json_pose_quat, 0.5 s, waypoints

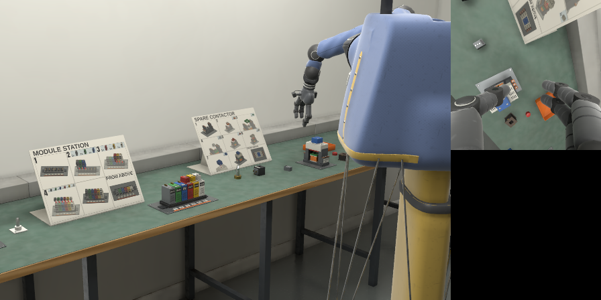R 226 -987 236, 13 -30 -95, 27 -91 32, 60, tips 0 -42 177, 15 41 178, -15 41 178. Base. Camera 493 2040 853, 4 -97 -25, -100 -4 1
{"arm": {"position": [0.226, -0.987, 0.236], "rotation": [0.158, 0.976, 0.144, 0.042], "gripper": 0.060, "thumb": [0.000, -0.042, 0.177], "index": [0.015, 0.041, 0.178], "middle": [-0.015, 0.041, 0.178]}, "base": [0.000, 0.000, 0.000]}

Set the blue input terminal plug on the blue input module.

{"arm": {"position": [0.128, -1.036, 0.223], "rotation": [0.177, 0.981, 0.065, 0.044], "gripper": 0.061}}
